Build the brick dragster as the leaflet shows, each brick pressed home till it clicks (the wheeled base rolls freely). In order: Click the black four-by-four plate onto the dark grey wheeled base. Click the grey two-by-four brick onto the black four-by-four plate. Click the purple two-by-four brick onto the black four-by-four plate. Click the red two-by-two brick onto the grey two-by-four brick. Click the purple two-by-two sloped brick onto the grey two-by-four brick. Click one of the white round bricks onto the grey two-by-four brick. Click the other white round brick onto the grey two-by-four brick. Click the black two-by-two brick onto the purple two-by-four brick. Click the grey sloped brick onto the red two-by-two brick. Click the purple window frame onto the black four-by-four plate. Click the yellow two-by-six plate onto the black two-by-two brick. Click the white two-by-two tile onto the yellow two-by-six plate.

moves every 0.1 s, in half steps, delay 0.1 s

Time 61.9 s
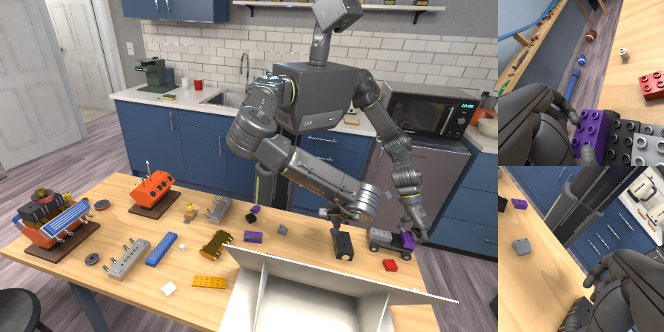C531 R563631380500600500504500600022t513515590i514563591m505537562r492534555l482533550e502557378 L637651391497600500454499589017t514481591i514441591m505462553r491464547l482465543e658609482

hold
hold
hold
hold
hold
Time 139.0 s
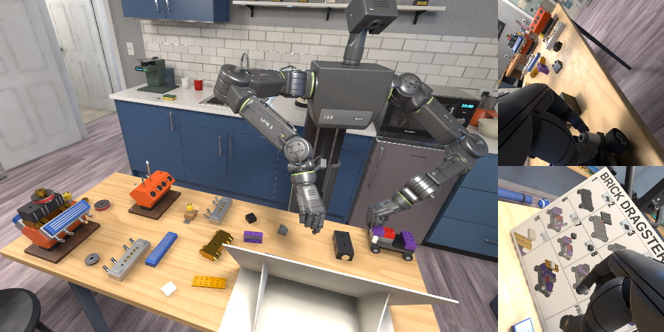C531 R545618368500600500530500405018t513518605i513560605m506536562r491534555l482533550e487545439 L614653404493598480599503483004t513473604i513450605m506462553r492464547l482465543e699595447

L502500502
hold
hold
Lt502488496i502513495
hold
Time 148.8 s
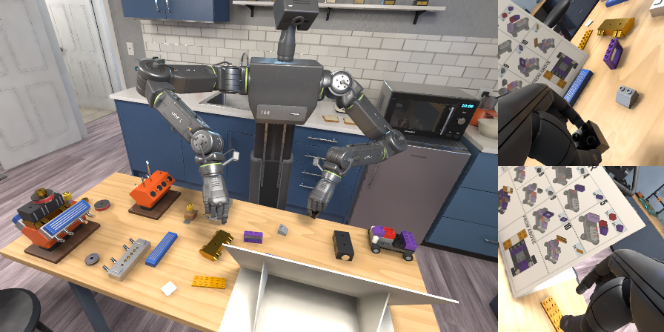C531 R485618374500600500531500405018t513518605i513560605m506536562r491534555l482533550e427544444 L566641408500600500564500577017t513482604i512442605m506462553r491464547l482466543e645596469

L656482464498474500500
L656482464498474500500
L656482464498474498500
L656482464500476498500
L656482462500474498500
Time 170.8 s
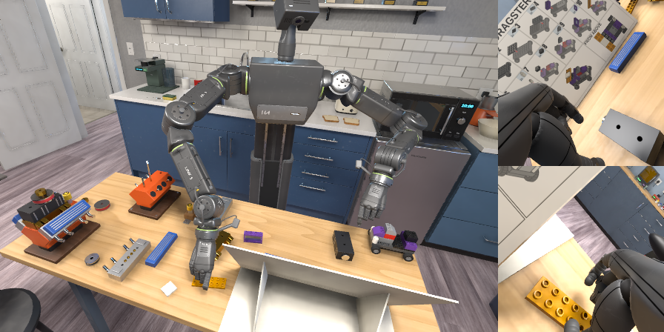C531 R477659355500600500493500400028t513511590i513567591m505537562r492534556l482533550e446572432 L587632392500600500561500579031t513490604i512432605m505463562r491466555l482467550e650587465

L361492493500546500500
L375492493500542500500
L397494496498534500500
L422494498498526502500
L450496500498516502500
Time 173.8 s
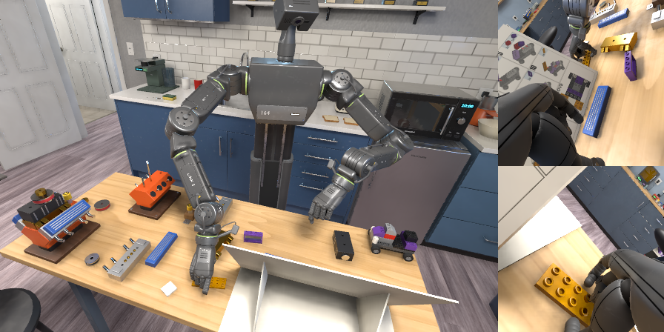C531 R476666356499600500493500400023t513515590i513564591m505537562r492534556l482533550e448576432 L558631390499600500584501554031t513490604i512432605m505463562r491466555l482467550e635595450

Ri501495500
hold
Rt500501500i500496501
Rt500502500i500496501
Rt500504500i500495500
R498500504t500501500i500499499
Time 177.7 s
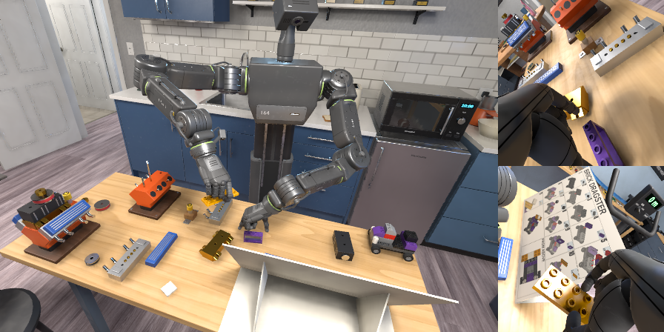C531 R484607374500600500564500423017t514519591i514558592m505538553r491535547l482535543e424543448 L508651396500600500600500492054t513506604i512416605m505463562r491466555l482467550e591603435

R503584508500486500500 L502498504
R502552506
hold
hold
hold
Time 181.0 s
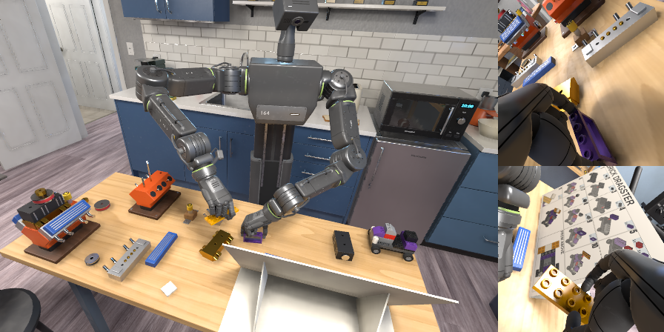C531 R485618375500600500569500427017t514519591i514558592m505538553r491535547l482535543e425549446 L509658396500600500600500491039t513495605i513423606m505463555r491466550l482467545e590605436

L519446511500480502500m500499498r500499498l500499499
L531428518500464502500
L546414525500450500500
L554406528500442500500e583490512
L552414528500446500500r500499499l500499499
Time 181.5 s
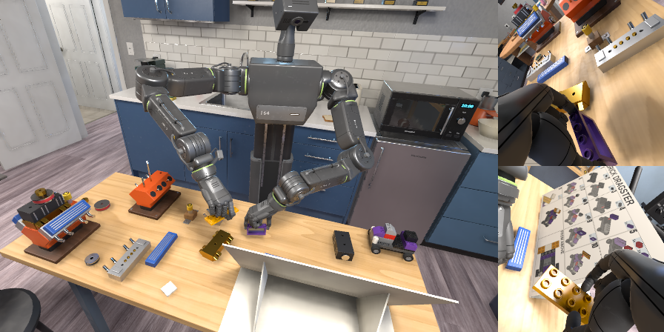C531 R485618375500600500569500427017t514519591i514558592m505538553r491535547l482535543e425549446 L514646398500600499600500510040t513495605i513423606m505462553r492465548l482466544e602604438

R502498502 L544430525500454502500
L529456518
L517476509502484500500
hold
hold
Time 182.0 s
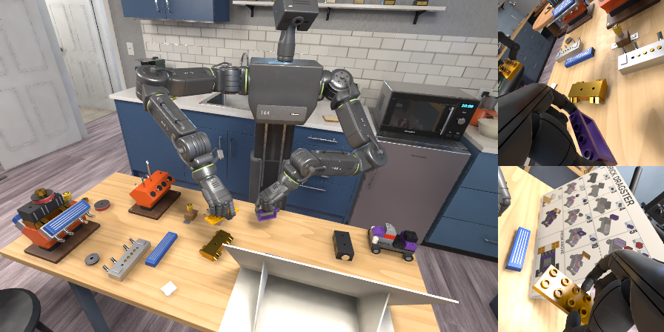C531 R485618375500600500569500427017t514519591i514558592m505538553r491535547l482535543e425549446 L520636402500600500594500533040t513495605i513423606m505462553r492464547l481465543e609603439

hold
hold
hold
B500503507
B500508521
B501513536
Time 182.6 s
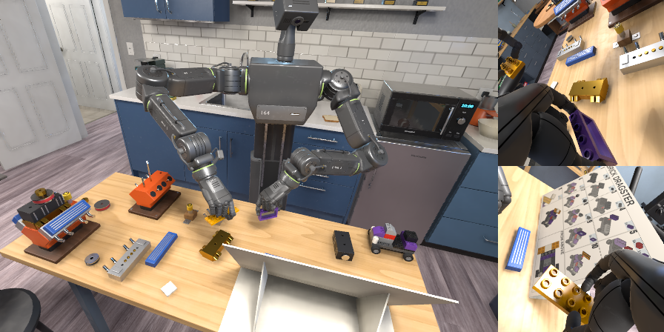C531 R487618374500600500570500428017t514519591i514558592m505538553r491535547l482535543e428549443 L522635402501600500594499535040t513495605i513423606m505462553r492464547l481465543e612603441

B501517549
B501522560
B501525568
B501527573
B500527574
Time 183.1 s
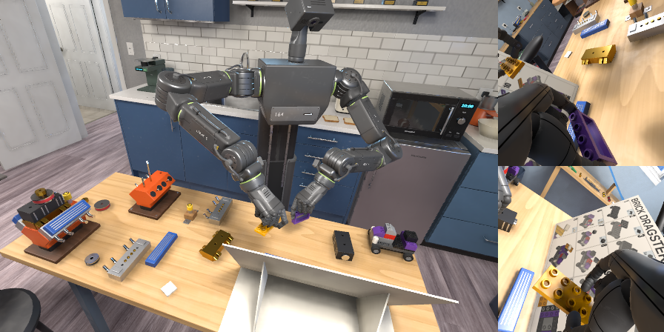C531 R528618367500600500583500444017t514519591i514558592m505538553r491535547l482535543e458548421 L557636401500600500584500554040t513495605i513423606m505462553r492464547l481465543e638603460

L498498504 B500526573
B500525568
B501522561
B501518550
B500513537
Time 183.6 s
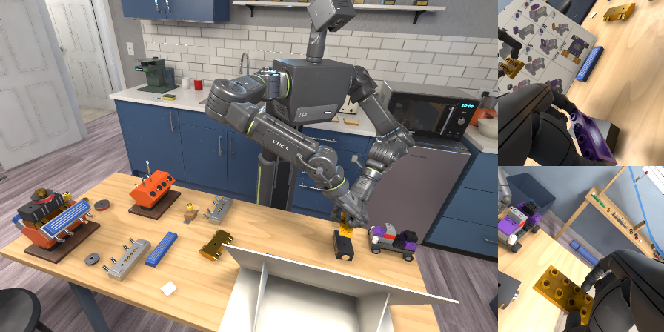C531 R577618370500600500594500466017t514519591i514558592m505538553r491535547l482535543e494548405 L597635410500600500569500573040t513495605i513423606m505462553r492464547l481465543e660603486

B500508522
hold
hold
hold
hold
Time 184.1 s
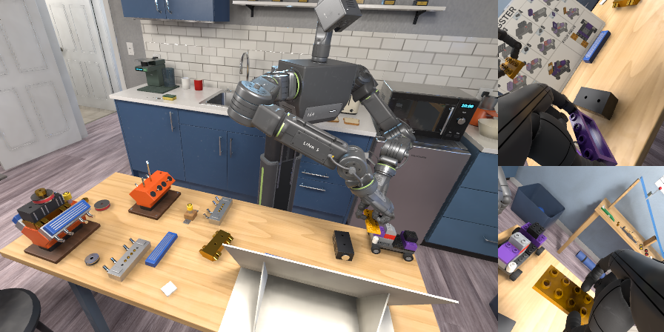C531 R587618373500600500596500471017t514519591i514558592m505538553r491535547l482535543e500548404 L605635413500600500565500576040t513495605i513423606m505462553r492464547l481465543e663603490

hold
hold
hold
hold
hold
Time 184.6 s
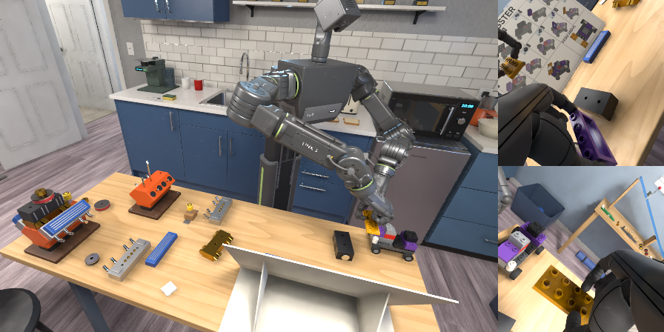C531 R587618373500600500596500471017t514519591i514558592m505538553r491535547l482535543e500549404 L605635413500600500565500576040t513495605i513423606m505462553r492464547l481465543e663603490

L502480500
L506462498500496500500
L521444484500488500500
L538438469500476500500e516462477
L560448447500466500500e522452474
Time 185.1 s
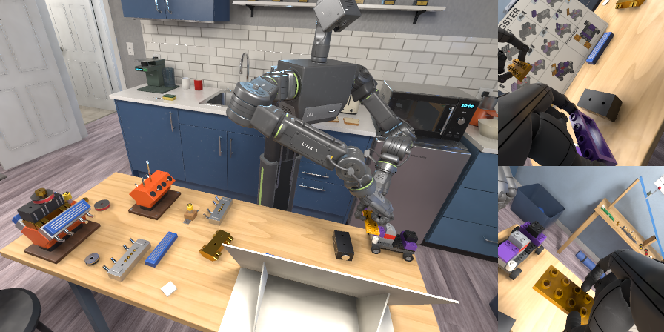C531 R587618372500600500596500471017t514519591i514558592m505538553r491535547l482535543e500548404 L606630412500600500562500578040t513495605i513423606m505462553r492464547l481465543e664600488

L579464432500460500500e518456475
Rt499507497r500501499 L590486421498456500500e506470475
L590506421498456500500
L577526434498460500500
L556542452498468500500
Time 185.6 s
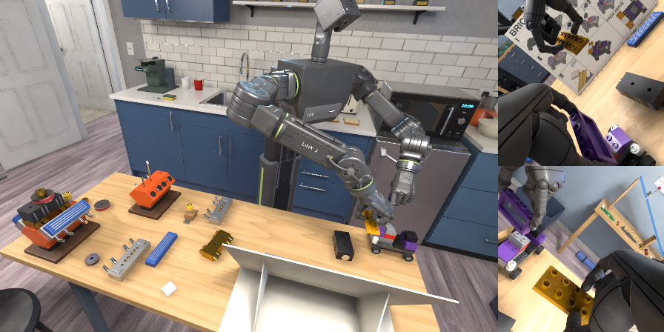C531 R587618372500600500596500471017t513519591i514558592m505538553r491536547l482535543e500548404 L621626398500600501539500592040t513495605i513423606m505462553r492464547l481465543e665594484

L536544471498478498500
L519540487
hold
L502514502
L500504502500498500500
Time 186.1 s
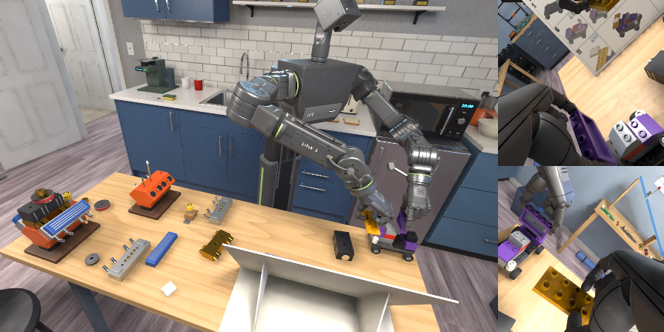C531 R587618372500600500596500471017t513519591i514558592m505538553r491536547l482535543e500548404 L627633393500600500528500596040t513495605i513423606m505462553r492464547l481465543e664596484

hold
hold
hold
L505506508
L507514510500500498500
L509532511
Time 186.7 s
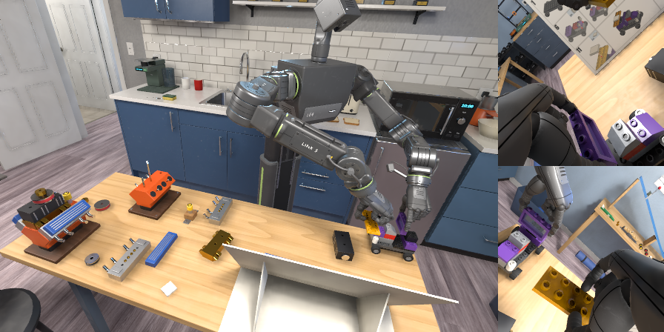C531 R587618372500600500596500471017t513519591i514558592m505538553r491536547l482535543e500548404 L627634393500600500527500596040t513495605i513423606m505462553r492464547l481465543e664597484

L505546508
L502556506
L500556504
L500546504
L500534504
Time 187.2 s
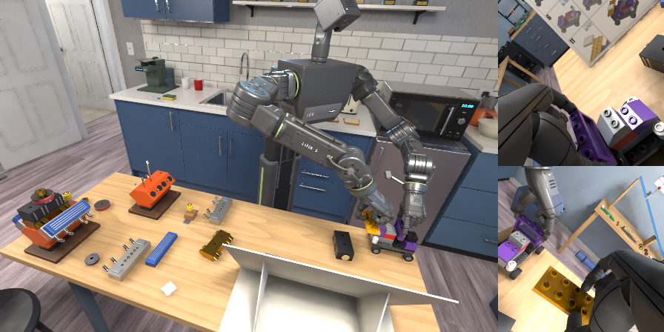C531 R587618372500600500596500471017t513519591i514558592m505538553r491536547l482535543e500548404 L628643394501600500527499596040t513495605i513423606m505462553r492464547l481465543e662600486

L498520504
L494512504
L494508504
L496506504
hold
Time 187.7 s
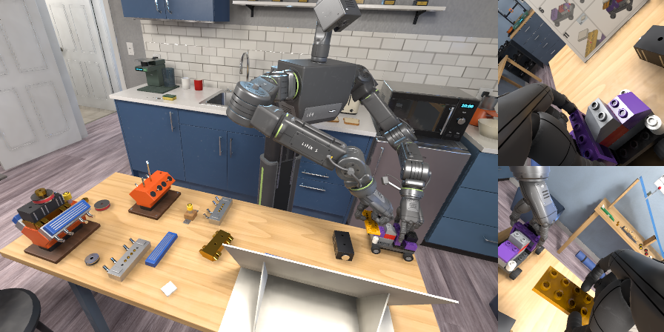C531 R587618372500600500596500471017t513519591i514558592m505538553r491536547l482535543e500548404 L628647394501600500527499596040t513495605i513423606m505462553r492464547l481465543e661601486

L498502502
hold
L498500500
hold
L500500498
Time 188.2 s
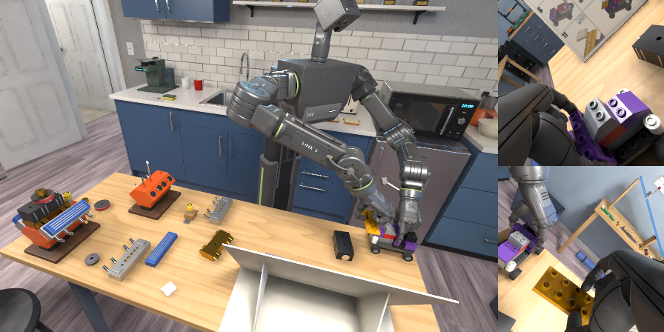C531 R587618373500600500596500471017t513519591i514558592m505538553r491536547l482535543e500548404 L627647394501600500527500596040t513495605i513423606m505462553r492464547l481465543e661602486

L500500500
hold
hold
Lt501476497i501523498m500500501r500500501l501500501
L500502504t503460490i503539492
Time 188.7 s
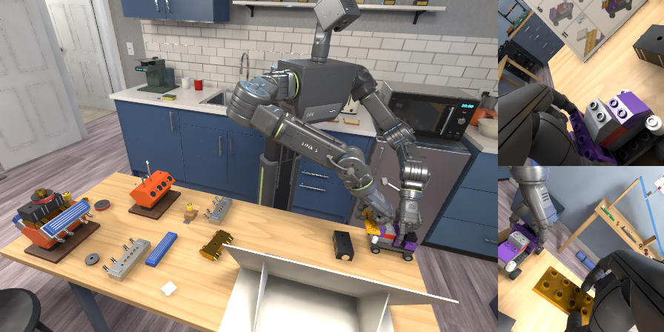C531 R587618373500600500596500471017t513519591i514558592m505538553r491536547l482535543e500548404 L627647394501600500527499596039t513495605i513424606m505462553r492464547l481465543e660602486

Lt504453485i505547487
L500504504t504452484i505547486m500500499
L500508504r500500499l500500499
L500512502
L500518500t504455484i505549485
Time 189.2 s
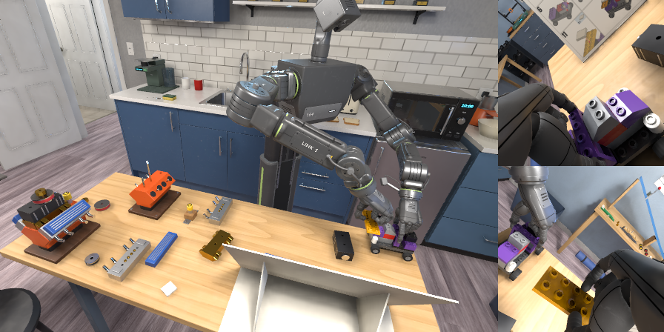C531 R587618373500600500596500471017t513519591i514558592m505538553r491536547l482535543e500548404 L627648394501600500527500596037t513492605i514423605m505462553r492464547l482465543e660602486

L500522500
L500524500
L500524500
hold
Rt501507497i501492498 Li507547488
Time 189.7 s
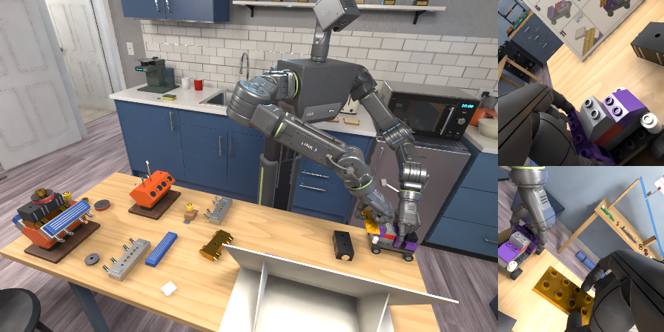C531 R587618373500600500596500471017t513519591i514558592m505538553r491536547l482535543e500549404 L627649394501600500527500596037t512493604i510424604m505462553r492464547l482465543e660602486

hold
hold
hold
hold
L500516502t501475496i501526498
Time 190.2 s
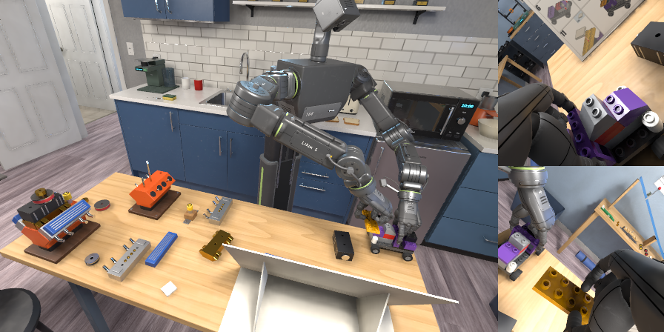C531 R587618373500600500596500471016t514519591i514558593m505538553r491536547l482535543e500549404 L627649394501600500527500596037t513493604i513424605m505462553r492464547l482465543e660602486

L500510502t499500500i499500500
L502504502t500501500i500499500
L502498502t500501500i501498500
Ri502491496 L500488504t501500500i501498500
L498484504t501501500i501497500
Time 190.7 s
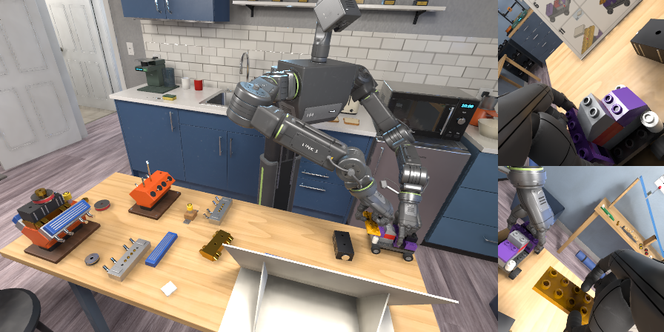C531 R587618372500600500596500471016t514519591i514558593m505538553r491536547l482535543e500549404 L628650394501600501527499596042t513497604i513421604m505462553r492464547l482465543e660602486

L498482504t500509499i500493500m500501504r500500502l500501503
R502500506 L500478502t500513499i500490499m500500505r500501503
R517508509 L502470502t499509500i500494500m500500505r500503504l500502505
R537516515 L502462502i500499501m500500505r500502505l500501502
R562526525 L505446508500496500500t500499501i500504501m500501504r500500503
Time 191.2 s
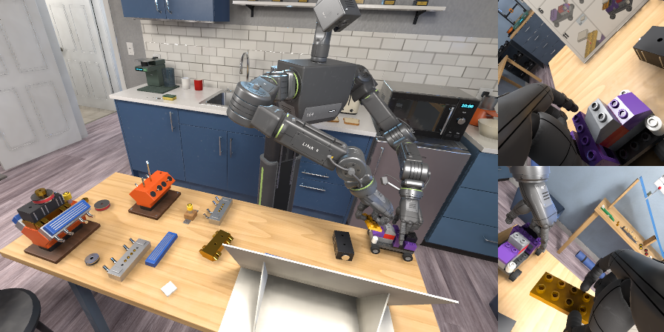C531 R589619373500600500596500471016t514519591i515558593m505538553r491536547l482535543e501549403 L627645394501600500527500596058t513508604i513412604m505463558r492466551l482467547e661601486

R585536534 L509434517500492500500m500501504r500500503l501500501e526478502
R603544540500498500500 L521420541500480500500
R618550545e617522485 L535412564500470500500t500499500r500500502
R626552549 L549412589500462502500l500500501e565472561
R628554552498498498500 L558418604500456502500r500500501l500500501e580452572
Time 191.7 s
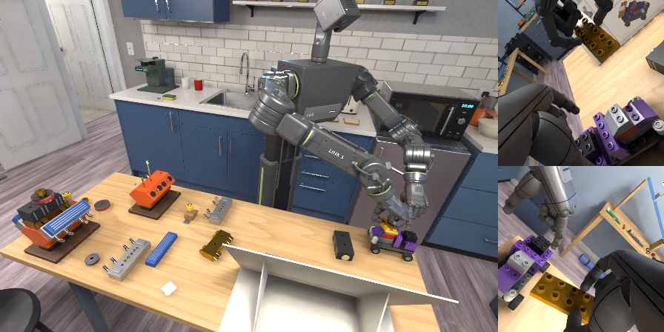C531 R608628380499600501596501472016t514519591i515558593m505538553r491536547l482535543e520552400 L632631401501600500514500599054t513506604i513416605m505464562r492466555l482467548e669597491

R628554552498498498500 L560428606500458502500l500500501e584436574
R624554549 L556440600500460500500l500500502e577426568
R610550544 L544454583500468500500e563430557
R591544535 L533466566502474500500e548440545
R566536527 L521478543e530458528
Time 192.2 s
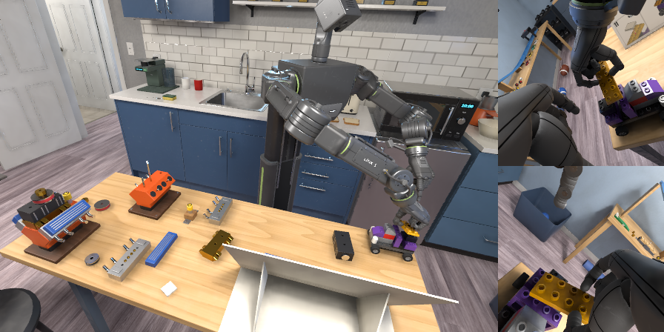C531 R631638388499600501596501473016t514519591i515558593m505538553r491536547l482535543e542560403 L642619419501600499490501599054t513506604i513416605m505464562r492466555l482467550e683585504

R544526519
R523516510
hold
L496500502500500500500
hold
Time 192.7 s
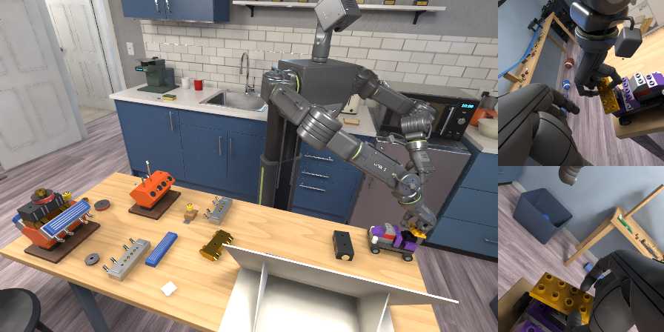C531 R637642391500600500596500473016t514519591i515558593m505538553r491536547l482535543e548563405 L643618422500600500486500599054t513506604i513416605m505464562r492466555l482467550e685582506

Rt501506498
hold
R496498502500498500500
hold
L496498500
hold
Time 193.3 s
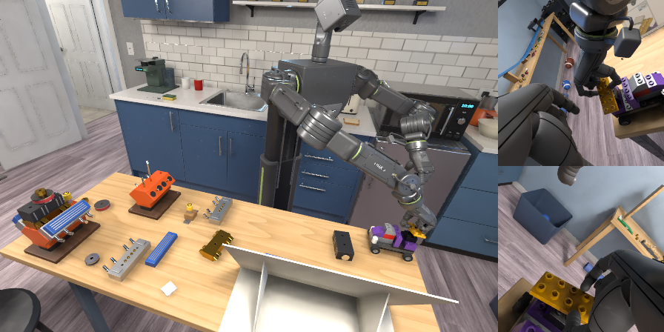C531 R637642391500600500596500474016t515519591i515558593m505538553r491536547l482535543e548563405 L643618422500600500486500599054t513506604i513416605m505464562r492466555l482467550e685582506

L496498500
hold
hold
R498500502504500498500
R498500500510500495500
R496500498517500493500
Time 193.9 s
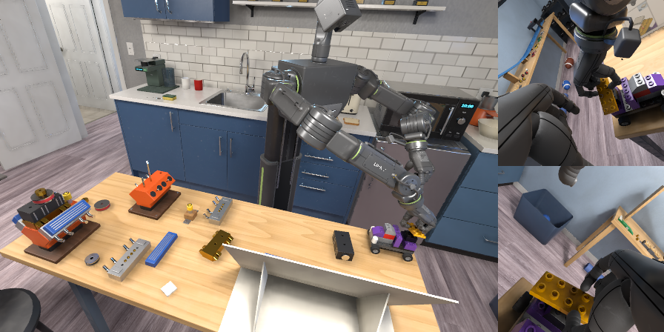C531 R637642391500600501597500474016t515519591i515558593m505538553r491536547l482535543e548564405 L643618421500600500486500599054t513506604i513416605m505464562r492466555l482467550e684582506

R494500498523500488500
R494502498531500486500
R494504498535500483500
R494504496535500483500
R494506496531498484500
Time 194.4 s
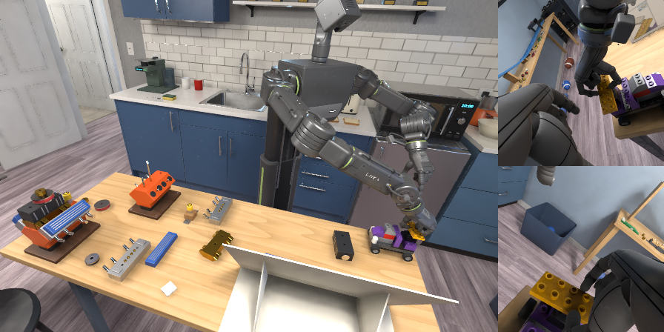C531 R637642390508598519596497474016t515519591i515558593m505538553r491536547l482535543e544573405 L643618421500600500486500599054t513506604i513416605m505464562r492466555l482467550e684582506

R494510498521498488500
R496512502
R496512504
R498510504
R498506502
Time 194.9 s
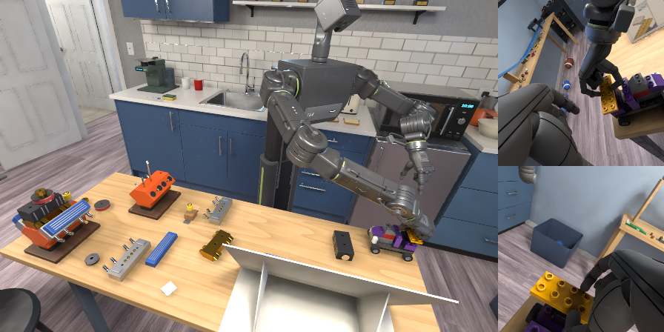C531 R636644391513594530596495474016t515519591i515558593m505538553r491536547l482535543e543579407 L643618421500600500486500599054t513506604i513416605m505464562r492466555l482467550e684582506

R498504502
hold
R498500500
hold
R496502498
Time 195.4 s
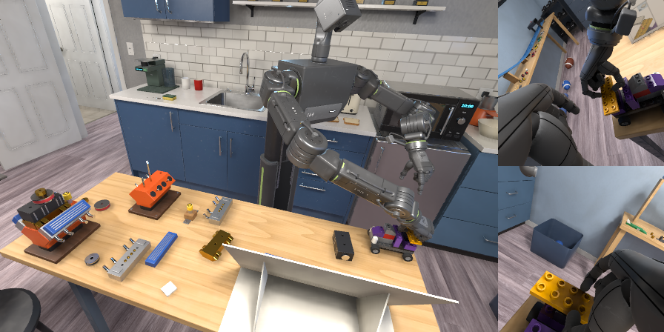C531 R637645390513594530596495474016t515519591i515558593m505538553r491536547l482535543e543580407 L643618421500600500486500599054t513506604i513416605m505464562r492466555l482467550e684582506

hold
hold
hold
hold
hold
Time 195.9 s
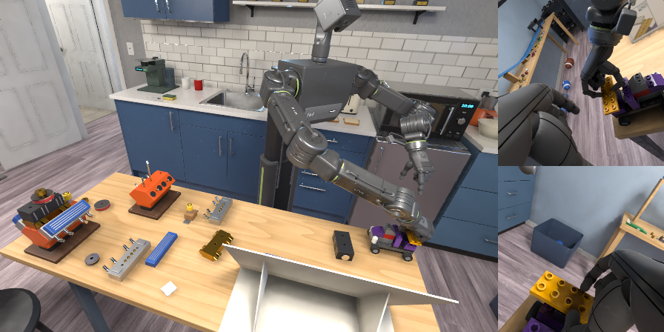C531 R636645390513594530596495474016t515519591i515558592m505538553r491536547l482535543e543580407 L643618422500600500486500599054t513506604i513416605m505464562r492466555l482467550e684582506

hold
R498500502492502503500t499506498i501491496
R498500504482502505500
R498500504474502506500
R498498504472502506500e515450487
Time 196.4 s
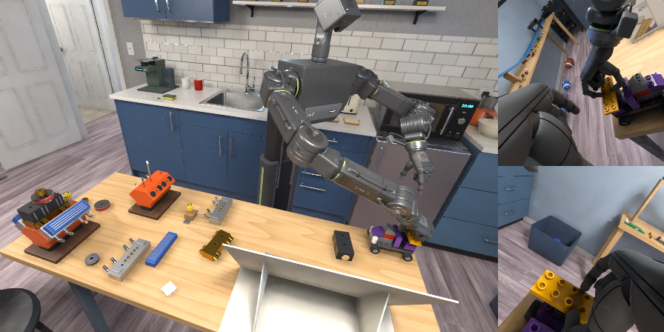C531 R636645390511597523596495474017t515519591i515558592m505538553r491536547l482535543e543577406 L643618421500600500486500599054t513506604i513416605m505464562r492466555l482467550e684582506

R498498506470502506500
R498500506471502508500
R498500506471502508500
R498500506473500508500
R498500504478500506500
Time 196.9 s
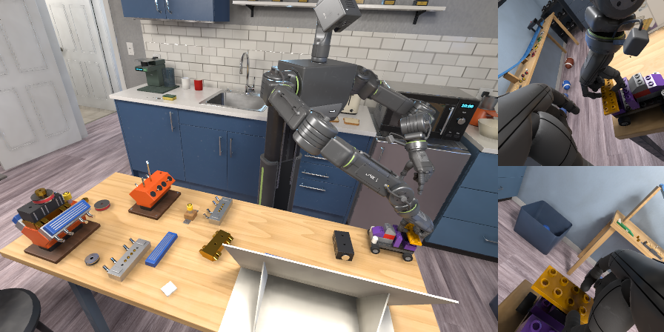C531 R637645390507600504596495474017t515519591i515558592m505538553r491536547l482535543e547565405 L643618421500600500486500599054t513506604i513416605m505464562r492466555l482467550e684582505

hold
hold
hold
R496500502
hold
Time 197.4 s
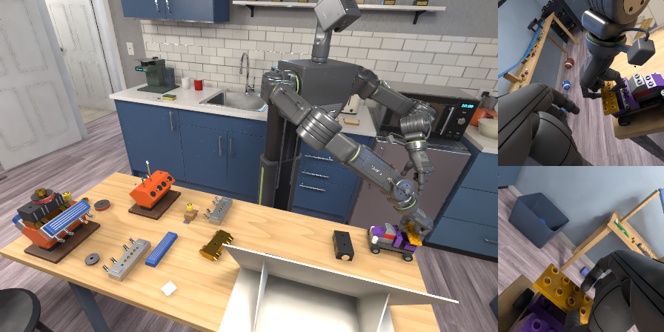C531 R637645390505600498596495474017t515519591i515558592m505538553r491536547l482535543e548564405 L643618421500600500486500599054t513506604i513416605m505464562r492466555l482467550e684582505

hold
hold
R496502502500500496500t498507497i501490495
R496504502500500494500t499508497i502489494
R496508502
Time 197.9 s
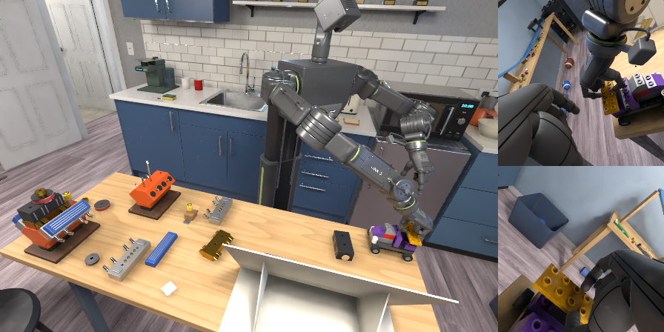C531 R637645390506600498596493474017t514519591i514558592m505538553r491536547l482535543e548564405 L643618422500600500486500599054t513506604i513416605m505464562r492466555l482467550e684582506

R496512502
R496516502
R498518502
R498520502
R498522502500500500500
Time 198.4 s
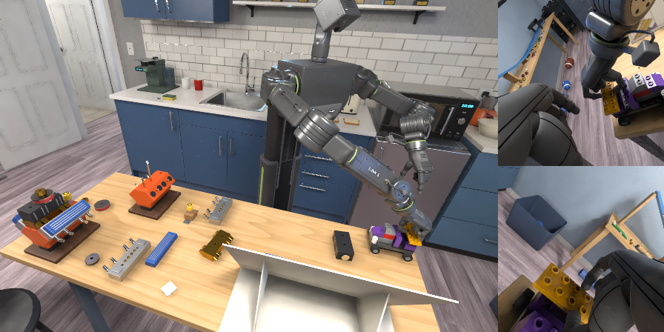C531 R636647390508600498596492474017t515519590i515559591m505538553r491536547l482535543e547566405 L643618422500600500486500599054t513506604i513416605m505464562r492466555l482467550e684582505

hold
hold
Rt500509498i501489497
hold
hold
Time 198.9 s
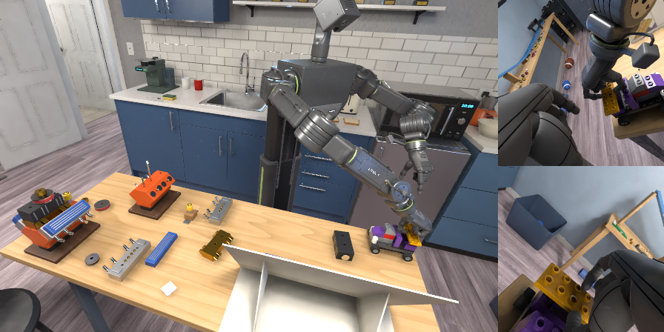C531 R636647390508600498596492474017t514519590i515559591m505538553r491536547l482535543e548566405 L643618422500600500486500599054t513506604i513416605m505464562r492466555l482467550e684582505

hold
R496518502
Rt500508498l500501500
R496514502t500504499i500495499l500501500
R496510502t500499500i500499500l500499500
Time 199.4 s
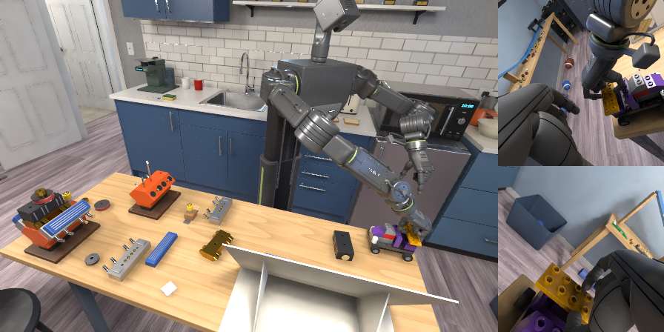C531 R636647390508600498596492474017t514519590i514559591m505538553r491536547l482535543e548566405 L643618422500600500486500599054t513506604i513416605m505464562r492466555l482467550e684582505

R498506502i500501500l500499500
R498500502t500498500i500502500
R498498502t500497500i500503500
R498496500t500495500i500504500
R496490500t498492500i499507500m500499504r500498502l501500501
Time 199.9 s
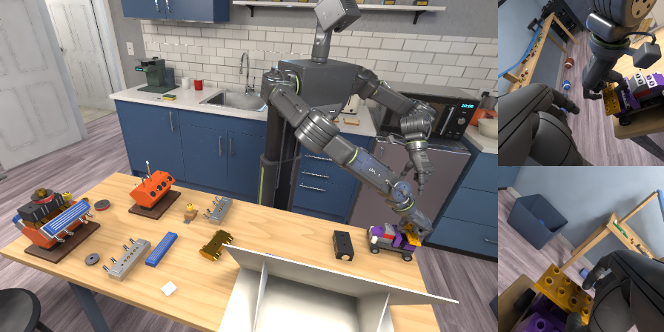C531 R636647390507600498596493474021t514516590i514562591m505538553r491536547l481534543e547566405 L643618421500600500486500599054t513506604i513416605m505464562r492466555l482467550e684583505

R496482502t498492501m500500505r500498505l501499504
R498472502t499495500m500500505r500499504
R498462504t500499500m500500505r500501504e500470496
R488452505500502500500t501501500i500500501m500500504r500500504l501499502e483468491
R471444508500506500500m500499504r500499504l501499502e467460486
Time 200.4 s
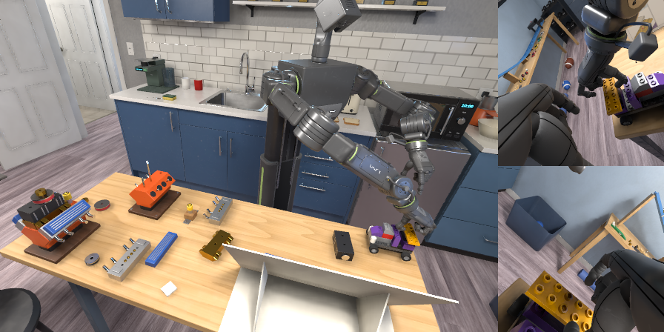C531 R636642390508600498596492474030t513510591i513568591m505537560r492535552l482533547e546562404 L643618421500600500486500599054t513506604i513416605m505464562r492466555l482467550e684582506

R437446513502516500500l500499502e426474480
R399454520502526500500t500501500e390484478
R367468524504536500500r500500501l500500501
R348478528504542500500
R338488528504546502500
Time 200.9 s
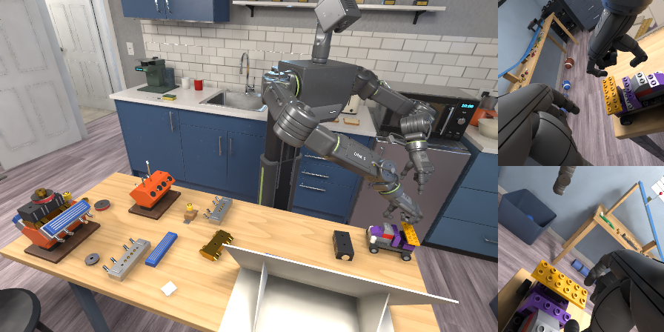C531 R618634393507600498590493458028t513511591i513567592m505536562r492534555l482532549e525560400 L643618421500600500486500599054t513506604i513416605m505464562r492466555l482467550e685583505

R334494531504548502500l500501501
R334498531504548502500e358516529
R334498531504548502500e359510539
R332500531504548502500e361502549
R332500533504548502500
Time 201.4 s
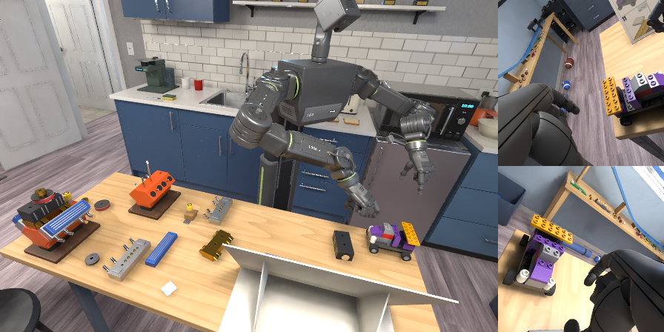C531 R587633398507600498573494432028t513511591i513567592m505536562r492534556l482533550e496563405 L643618421500600500486500599054t513506604i513416605m505464562r492466555l482467550e684582506

R332502533504548504500
R332502533504548504500
R332504529504548504500
R331504523504548504500
R330508511502548504500
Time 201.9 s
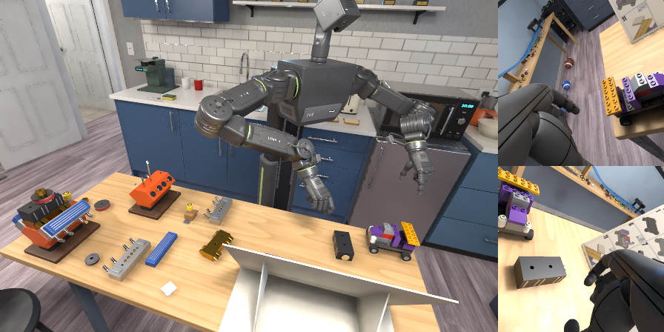C531 R555633403505600499548496412028t513511591i513567592m505536562r492534556l482533550e470562422 L643618421500600500486500599054t513506604i513416605m505464562r492466555l482467550e684582505

R331512497502546504500
R336520478502546504500
R341524462502548504500
R347530445504548502500
R352532431502548502500
